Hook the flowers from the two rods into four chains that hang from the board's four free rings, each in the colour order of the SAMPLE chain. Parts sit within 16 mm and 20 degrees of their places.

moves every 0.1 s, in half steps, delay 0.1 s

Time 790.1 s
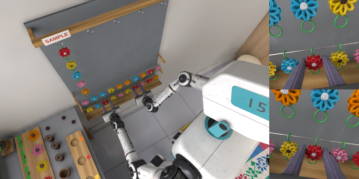C562 R500800417455537581588500548045e574717382 L445800387456538581588500548045e505751267

R503484494 L503486494
R505486488 L505488488
R510490480 L512490481
R517488472 L517488472
R521476462 L522476461
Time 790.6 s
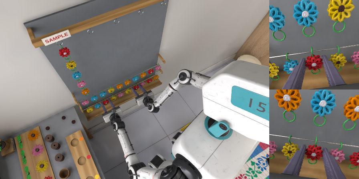C562 R502797414455538581588500548045e574714385 L447797383456538581588500548045e505753260

R523456459 L522456458
R520426466 L520428466
R514404478 L516406479e478488456
R509398490 L514396491e473486473
R506396497 L510396498e470484489
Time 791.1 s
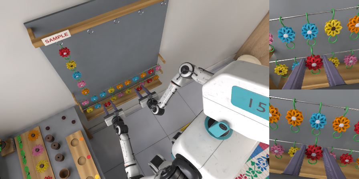C562 R507779405455538581587500548045e575701392 L452779375456538581588499548045e501751247

R504396501 L506396503
R506396503 L504396504
R504398504e514428518 L506398505e467480516
R503398503 L506398505e471482523
R503396503 L504398504
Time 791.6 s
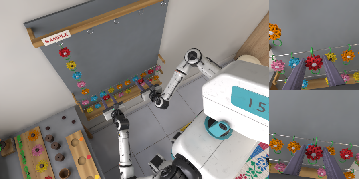C562 R508750405455538581588500548045e580681399 L454750375456538581588500548045e492746249

R503398503 L506396503
R503398503 L507398504e468474538
R503398503 L506398505e470472545
R503398503 L506398505e469466550
R503398503 L504396504e469460553
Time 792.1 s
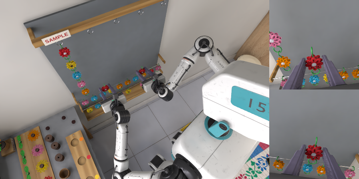C562 R509725406455538581588500548045e586668401 L456725376456538581588500548045e484740257

R503398503 L507396504e472456555
R503398503 L507398504e472450558
R504398504 L507398504e473444559
R503398503 L506398505e476440559
R503396503 L504398504e479434556
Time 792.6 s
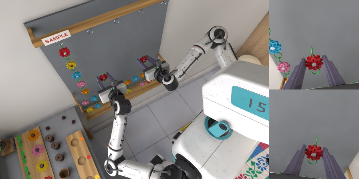C562 R510694407455538581588500548045e596650400 L458694377456538581588500548045e475723276

R503396503 L506398503501498501500e483430555
R506398503 L506398503e486424552
R504398504501498501500 L506398505500500500500e478408534
R500398506 L503398508e479400527
R499400510 L501398511e484396521
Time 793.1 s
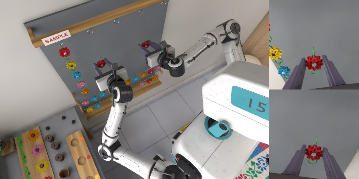C562 R511666407455537581587500549045e603639396 L459666378455538581587500549045e470700287

R496404513 L501404514e492406517
R496416513 L498416514
R496442510 L498444511
R496468507 L498470509
L499488504
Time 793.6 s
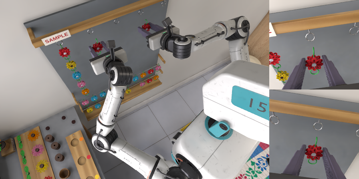C562 R511646410455538581587500549045e605634393 L459645381455538581587500549045e470683291

R499498501
hold
hold
hold
R495498512 L497498497
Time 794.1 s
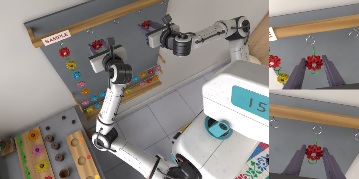C562 R510644411454537581587500549045e605633393 L459644382455537581587500549045e470682292

R490498523 L496498496
R486500528 L494498497
R484500529 L494500500
R486498525 L493500507
R487500520 L490500518
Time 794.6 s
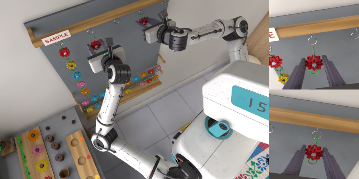C562 R507644418455537581587500549045e604635394 L457644382455537581587500549045e470682291

R491508516 L487500526
R493514510 L484500529
R497514506 L486500525
R499512504 L488502519
R499508501 L492506515
